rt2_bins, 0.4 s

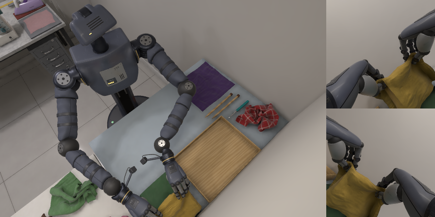R 808 -108 936, 65 35 -68, 60 32 73, 4, tips 15 38 125, 22 56 127, 5 57 127, -13 47 122, -28 49 109. L 785 8 938, 73 -7 -68, -68 6 -73, 0, tips 15 -38 124, 22 -53 126, 3 -53 127, -13 -47 122, -27 -49 109. Base. Camera 844 -22 1835, -45 17 -88, 47 88 -8

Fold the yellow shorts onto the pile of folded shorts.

0 108 124 111 129 126 129 255 128 128 128 128 128 128 128 128 128 128 128 128 128 128 128 108 124 110 128 125 128 255 128 128 128 128 128 128 128 128 128 128 128 128 128 128 128 128 128 128
